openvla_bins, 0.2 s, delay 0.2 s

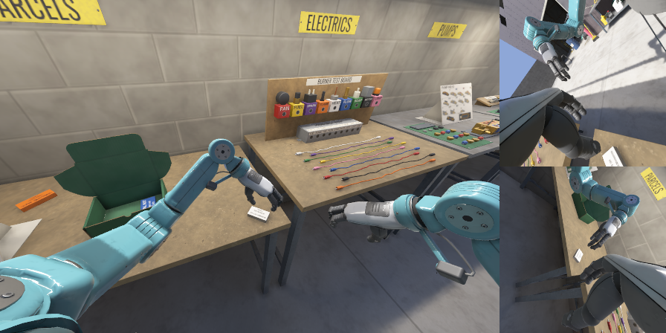R 264 164 429, 17 64 75, -84 -31 45, 69, tips 15 5 125, 21 89 125, 4 88 125. L 43 122 540, 16 71 68, -92 -15 37, 54, tips 15 -13 124, 21 -81 125, 4 -81 125. Base. Head 26 35. Camera 552, 0 -82 -57

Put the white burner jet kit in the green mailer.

128 128 128 128 128 128 183 128 128 128 128 128 128 128 128 128 127 127 133 132 104 114 183 128 128 128 128 128 128 128 128 128 128 128 128 128 128
